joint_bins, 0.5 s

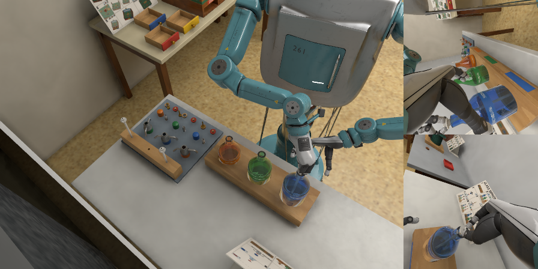R joints 64 5 -81 93 31 -71 52, 444 115 1012, 4 3 -100, 81 58 5, 1, tips 15 36 124, 16 58 125, 6 45 62. L joints 50 58 -107 120 -49 -25 33, 355 131 913, 81 -12 -58, 15 99 0, 96, tips 16 19 119, 21 -113 120, 4 -113 122. Torso joints 422. Base. Camera 970 132 1896, -46 -35 -82, -50 86 -9

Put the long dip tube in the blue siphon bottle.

125 128 126 125 125 132 128 1 128 127 129 128 130 129 128 128 128 128 128 128 128 128 128 128 255 128 128 128 128 128 128 128 128 128 128 128 128 128
